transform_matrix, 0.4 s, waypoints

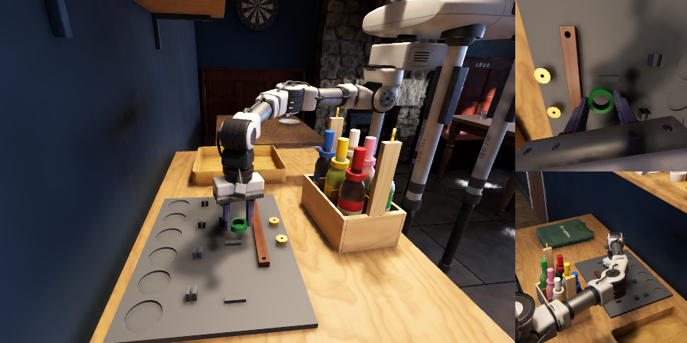R 792 361 54, 1 0 -100, 98 17 1, 43. Base. Camera 843 896 427, -16 -90 -40, -99 17 2
matrix: -0.173 0.985 0.007 0.792 0.985 0.173 -0.001 0.361 -0.002 0.007 -1.000 0.054; gripper: 0.043
base: 0.000 0.000 0.000

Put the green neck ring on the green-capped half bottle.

matrix: -0.614 0.790 0.004 0.727 0.790 0.614 0.004 0.355 0.000 0.005 -1.000 0.150; gripper: 0.035
